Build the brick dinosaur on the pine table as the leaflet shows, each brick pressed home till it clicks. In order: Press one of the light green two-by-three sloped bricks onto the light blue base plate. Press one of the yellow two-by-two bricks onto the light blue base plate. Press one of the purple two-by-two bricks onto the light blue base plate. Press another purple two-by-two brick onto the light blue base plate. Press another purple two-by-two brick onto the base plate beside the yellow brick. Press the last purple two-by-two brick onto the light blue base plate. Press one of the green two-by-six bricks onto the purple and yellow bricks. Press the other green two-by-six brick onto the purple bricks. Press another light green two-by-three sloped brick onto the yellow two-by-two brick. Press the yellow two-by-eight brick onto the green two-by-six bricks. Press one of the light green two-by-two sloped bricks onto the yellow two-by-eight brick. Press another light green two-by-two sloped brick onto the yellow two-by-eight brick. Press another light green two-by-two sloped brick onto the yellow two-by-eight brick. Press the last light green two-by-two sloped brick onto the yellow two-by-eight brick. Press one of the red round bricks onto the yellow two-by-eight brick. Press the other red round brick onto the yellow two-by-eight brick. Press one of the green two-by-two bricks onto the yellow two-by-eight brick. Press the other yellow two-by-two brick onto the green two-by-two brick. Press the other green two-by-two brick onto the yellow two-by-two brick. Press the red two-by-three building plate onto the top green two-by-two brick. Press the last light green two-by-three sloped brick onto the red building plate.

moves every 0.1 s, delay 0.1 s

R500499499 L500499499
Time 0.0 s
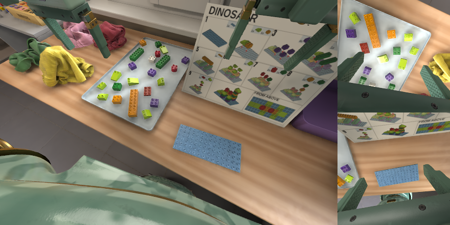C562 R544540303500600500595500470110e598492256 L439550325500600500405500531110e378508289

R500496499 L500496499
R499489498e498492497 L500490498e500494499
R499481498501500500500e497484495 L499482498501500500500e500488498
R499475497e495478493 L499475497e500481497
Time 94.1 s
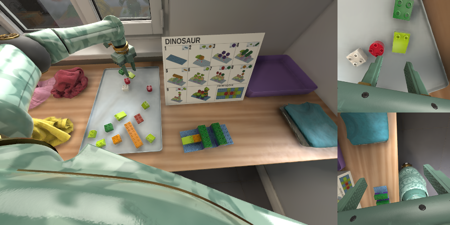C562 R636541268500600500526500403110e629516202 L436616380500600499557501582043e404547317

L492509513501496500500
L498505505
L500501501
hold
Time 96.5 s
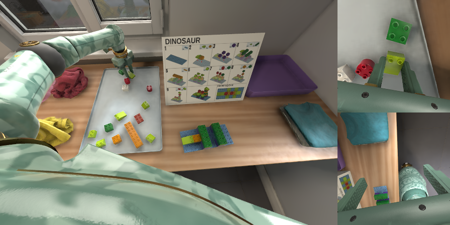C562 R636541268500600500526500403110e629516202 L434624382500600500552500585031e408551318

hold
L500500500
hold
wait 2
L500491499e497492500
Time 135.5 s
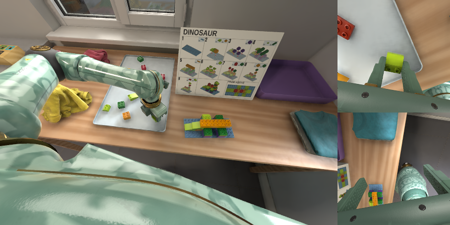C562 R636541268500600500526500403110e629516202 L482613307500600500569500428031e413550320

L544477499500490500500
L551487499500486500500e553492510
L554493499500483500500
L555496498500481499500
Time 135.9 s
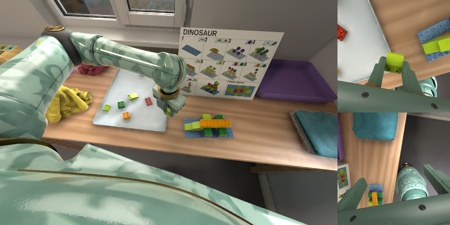C562 R636541268500600500526500403110e629516202 L504605307499600500583501444031e435545325

L555497498501480499500
L555498499501480499500
L554498499501481499500
L555497499501481499500
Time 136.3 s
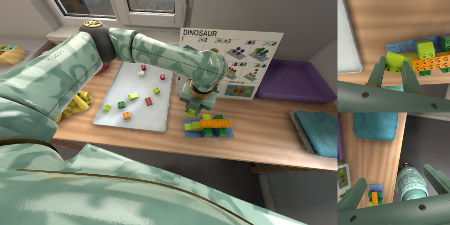C562 R636541268500600500526500403110e629516202 L529604307499600500596501470031e459542322

L554498499500481499500
L550501499500483499500
L542504499501487499500
L528507500501491499500
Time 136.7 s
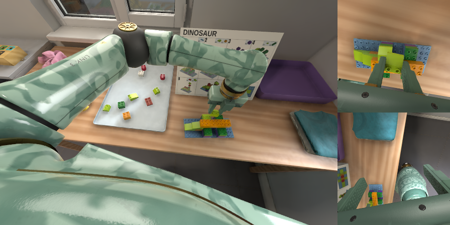C562 R636541268500600500526500403110e629516202 L548604307498600499600502493031e479541313

L515508501501494499500
L506506501
hold
hold
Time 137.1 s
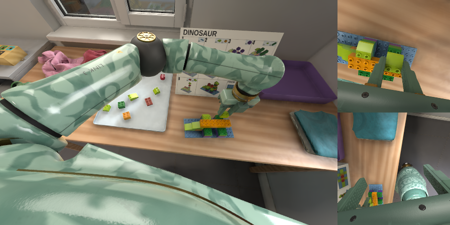C562 R636541268500600500526500403110e629516202 L554606307499600500600501500031e483543311

hold
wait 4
L498506500
L498512500
L499513500
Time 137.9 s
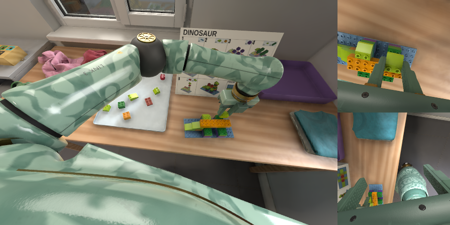C562 R636541268500600500526500403110e629516202 L554608307499600500600501500031e483545311

L500510499500499499500
L500507498
L499505499500500500500
L499504500
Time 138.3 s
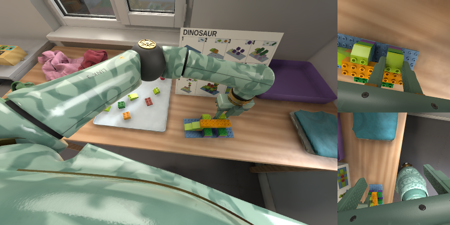C562 R636541268500600500526500403110e629516202 L554613307500600500600500501031e483547310

L500504500
L500507500
L500510500
L500514500
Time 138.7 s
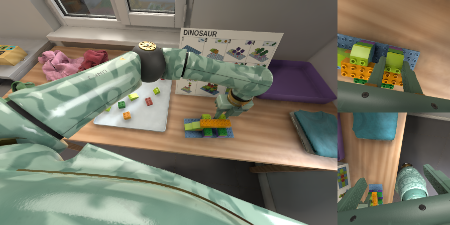C561 R636541268500600500526500403110e629516203 L554613307500600500600500501031e483548311

L500517500
L500516500
hold
hold
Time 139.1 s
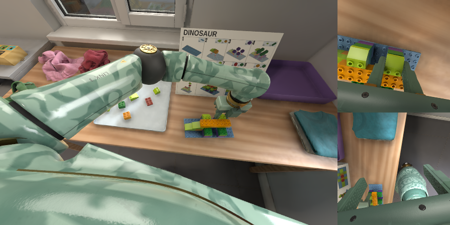C562 R636541268500600500526500403110e629516203 L554616307499600500600501501031e483549310

hold
L500503500
L500501500500500500510
L500501500500500500504
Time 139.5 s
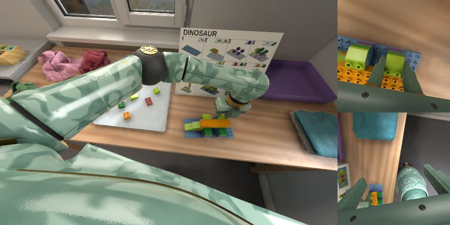C562 R636541268500600500526500403110e629516202 L554616307499600500600501501041e483549310

hold
hold
hold
hold
L499491500
